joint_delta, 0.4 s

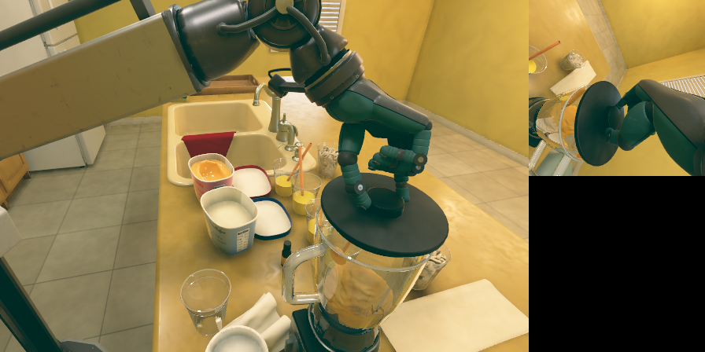R joints -30 110 285 -13 -67 -24, 808 382 1278, 33 -33 -89, 71 70 0, 18, tips 14 22 122, 16 76 123, 7 34 77, -8 29 70, -18 31 62. Torso joints 701. Camera 818 62 1480, -40 74 -54, 87 49 3

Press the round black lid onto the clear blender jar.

R495487485483525501485t500505499i500494500m500500500r500500499l501500501
